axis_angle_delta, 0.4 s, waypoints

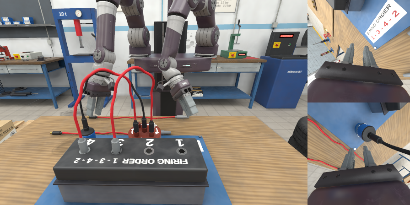R 438 -339 147, 21 -26 -94, 83 -46 32, 29. L 440 53 149, 52 42 -75, -73 -25 -64, 29. Base. Camera 967 -80 425, -91 -3 -41, -3 100 -1

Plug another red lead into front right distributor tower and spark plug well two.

right position: 0.0 -0.2 -0.1; rotation: 0.99 0.14 0.08 0.2
left position: 0.0 -0.2 0.0; rotation: 0.98 -0.13 0.15 0.2
base: -1.3 -10.0 0.0
